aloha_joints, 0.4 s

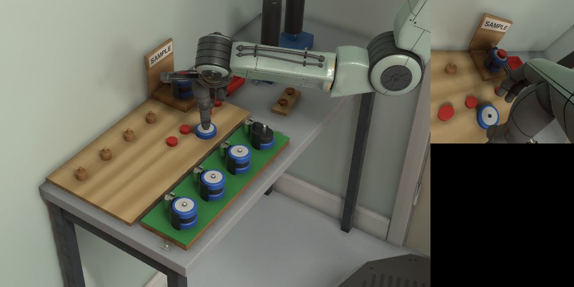R joints -12 13 83 -37 -92 82, 598 -10 77, 0 0 -100, 30 -95 0, 56, tips 19 18 149, 31 94 150, 8 94 150, -13 48 79. Torso joints 720. Base. Camera 195 1219 1071, 23 -73 -64, -96 -29 0
[-0.215, 0.233, 1.447, -0.640, -1.604, 1.435, 0.49, 0.019, 0.018, 0.149, 0.031, 0.094, 0.150, 0.008, 0.094, 0.150, -0.013, 0.048, 0.079, 0.720, 0.000, 0.000, 0.000]

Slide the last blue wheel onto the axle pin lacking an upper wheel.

[-0.215, 0.237, 1.367, -0.641, -1.543, 1.481, 0.49, 0.019, 0.018, 0.149, 0.031, 0.094, 0.150, 0.008, 0.093, 0.150, -0.013, 0.048, 0.079, 0.720, 0.000, 0.000, 0.001]
